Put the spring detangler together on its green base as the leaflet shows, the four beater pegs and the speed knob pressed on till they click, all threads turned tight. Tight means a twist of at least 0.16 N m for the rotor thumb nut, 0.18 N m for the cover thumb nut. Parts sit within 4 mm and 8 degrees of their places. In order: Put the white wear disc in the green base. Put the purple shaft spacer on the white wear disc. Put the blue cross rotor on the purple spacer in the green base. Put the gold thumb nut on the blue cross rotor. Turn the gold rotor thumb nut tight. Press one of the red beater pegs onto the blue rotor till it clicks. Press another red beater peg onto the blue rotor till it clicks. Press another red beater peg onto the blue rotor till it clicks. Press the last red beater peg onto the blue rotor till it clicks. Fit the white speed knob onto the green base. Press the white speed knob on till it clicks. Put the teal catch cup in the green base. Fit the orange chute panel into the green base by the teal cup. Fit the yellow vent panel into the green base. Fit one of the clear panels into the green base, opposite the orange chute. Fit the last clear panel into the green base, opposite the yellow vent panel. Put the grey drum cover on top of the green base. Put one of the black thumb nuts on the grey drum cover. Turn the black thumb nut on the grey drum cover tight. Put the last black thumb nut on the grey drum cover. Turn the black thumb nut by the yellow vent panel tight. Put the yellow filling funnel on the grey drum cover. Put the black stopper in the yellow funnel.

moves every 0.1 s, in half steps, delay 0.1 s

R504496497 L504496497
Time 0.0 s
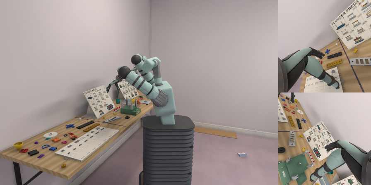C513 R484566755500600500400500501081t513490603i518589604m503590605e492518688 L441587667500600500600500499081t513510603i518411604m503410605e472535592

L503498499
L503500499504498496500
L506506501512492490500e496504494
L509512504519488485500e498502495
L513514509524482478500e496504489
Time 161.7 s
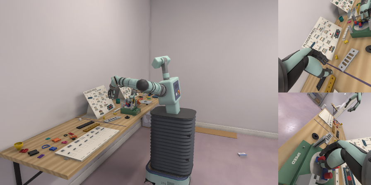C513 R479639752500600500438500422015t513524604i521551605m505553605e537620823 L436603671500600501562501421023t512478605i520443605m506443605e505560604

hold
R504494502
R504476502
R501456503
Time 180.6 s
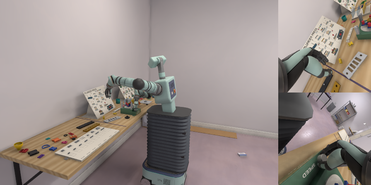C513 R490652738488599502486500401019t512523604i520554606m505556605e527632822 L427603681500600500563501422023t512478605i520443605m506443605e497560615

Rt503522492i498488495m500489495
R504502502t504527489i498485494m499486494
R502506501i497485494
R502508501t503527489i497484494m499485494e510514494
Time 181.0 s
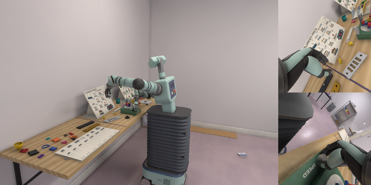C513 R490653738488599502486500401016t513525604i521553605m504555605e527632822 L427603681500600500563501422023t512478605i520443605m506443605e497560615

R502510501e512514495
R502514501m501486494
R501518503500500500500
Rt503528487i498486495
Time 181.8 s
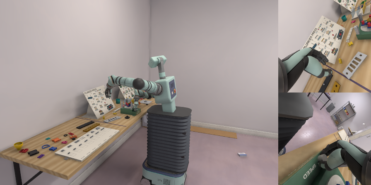C513 R490653738488599500486499401016t513524604i520551604m505554605e529633821 L428603681500600500563500422023t512478605i520443605m506443605e497560615

R503522504
R503526504
hold
hold
R502510505
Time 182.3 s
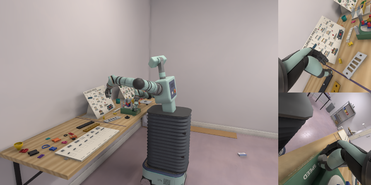C513 R490653738488599500485499401016t512524604i520551604m505554604e529634821 L428603681500600500563501422023t512478605i520443605m506443605e497560615

R502498505
R501496503
hold
hold
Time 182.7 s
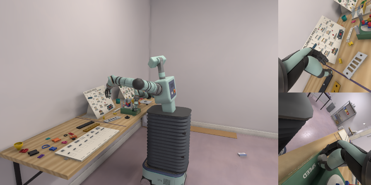C513 R490653738489599501486500401016t512525604i521552605m505554605e528633822 L427603681500600500563500422023t512478605i520443605m506443605e497560615

hold
Rt502521493i498489496m500489496
Rt501508498i499496499m500496499
Rt500499500i500501500m500501500
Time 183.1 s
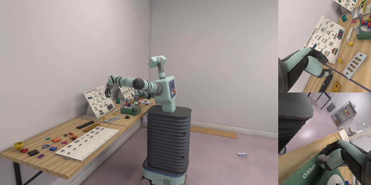C513 R490653738488599501486500401016t512524604i521552605m505554605e528633822 L427603681500600500563501422023t512478605i520443605m506443605e497560615

Rt500499500i500502500
Rt500499500i500502500m500502500
Rt500498500i500502500m500502500
Rt500495500i500507500m500505500
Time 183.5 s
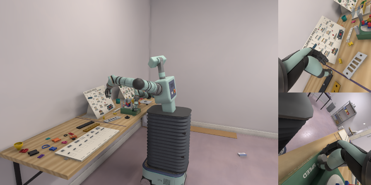C513 R490652738488599501486500401021t512522604i521554605m505557605e528633822 L427603681500600500563501422023t512478605i520443605m506443605e497560615

Rt500493500i500510500m500507500
Rt500495501i499510500m500504500
R504498502i499508500m500502500
R504496502i498505500
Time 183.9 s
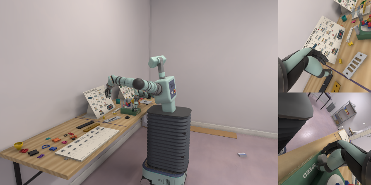C513 R490653738488599501486500401035t512516604i520564605m505563605e528633822 L427603681500600500563501422023t512478605i520443605m506443605e497560615

R502482501t501500500i499502500
R502466501i500498500
R502462501i501496500
R504468502
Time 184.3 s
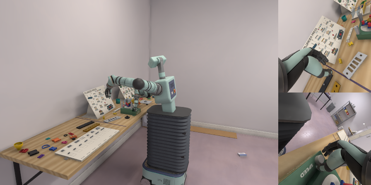C513 R490648738488599501486500401036t513516605i519566605m505563605e526630822 L427603681500600500563501422023t512478605i520443605m506443605e497560615

R504482502
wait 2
Rt500503500i500497500m500497500
Rt500505500i500495500m500495500
Rm500495500
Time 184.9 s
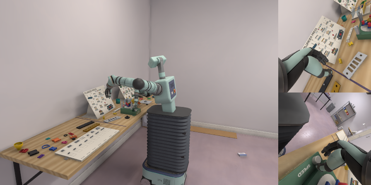C513 R490645738488599501486500401034t513516605i520563605m505562605e524627823 L427603681500600500563500422023t512478605i520443605m506443605e497560615

Rt500505500i500495500m500495500
Rt500505500i500495500m500495500
Ri500495500m500495500
Rt500504500i500495500m500494500
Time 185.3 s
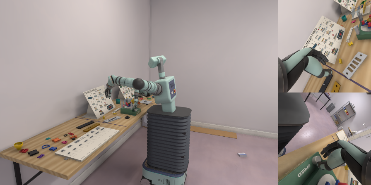C513 R490645738488599501486500401022t513522605i520556605m505556606e524628823 L427603681500600500563501422023t512478605i520443605m506443605e497560615

Rt500504500i500495500m500494500
Rt500505500i500495500m500494500
Rt500505500i500495500m500494500
Rt500505500i500495500m500494500
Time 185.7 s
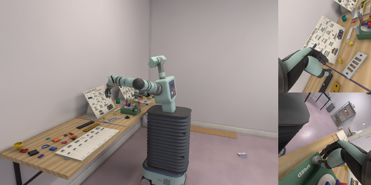C513 R490645738488599501486500401009t513527605i520550605m505548606e524628823 L427603681500600500563501422023t512478605i520443605m506443605e497560615

Rt500505500i500495500m500494500
Rt500505500i500494500
Rt499505500
Rt500503499i499498499m500498499
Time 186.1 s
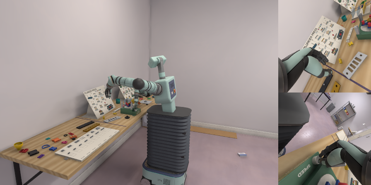C513 R490645738488599501486500401000t513532605i521545606m505542606e524628823 L427603681500600500563500422023t512478605i520443605m506443605e497560615

Rt500508497i498495498m500496498
Rt501511496i498495498m499495497
Rt500506498i499497499m500497498
Rt500504499i500498499m500499499
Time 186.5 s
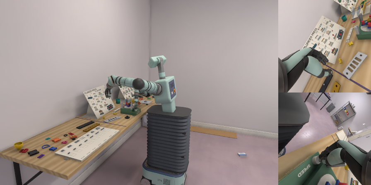C513 R490645738488599501486500401000t513536604i520542605m505541605e524628823 L427603681500600500563500422023t512478605i520443605m506443605e497560615

Rm500499499
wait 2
R502500501
R502504501
R503506499
